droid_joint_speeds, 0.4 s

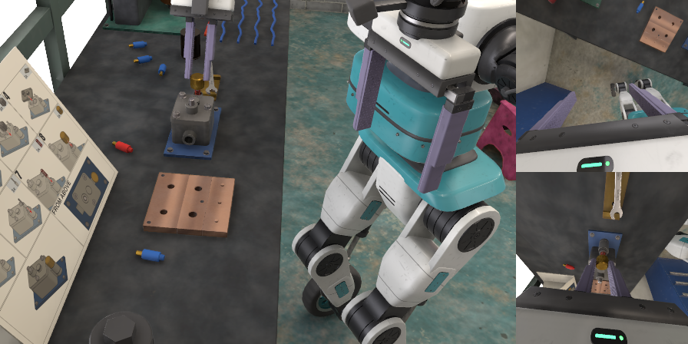R joints 84 85 -80 123 -78 68 -21, 407 -279 108, 25 40 -88, -84 53 0, 29. L joints -25 125 54 103 127 -103 41, 370 310 305, 0 0 -100, 0 -100 0, 128. Torso joints 340. Base. Camera 802 740 727, -37 -68 -63, -90 44 6

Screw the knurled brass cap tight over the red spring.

[-0.09, 0.01, -0.06, 0.01, -0.07, -0.12, -0.03, 0.85, 0.00, 0.00, 0.00, 0.00, 0.00, 0.00, 0.00, 0.00, 0.000, 0.000, 0.000, 0.000]
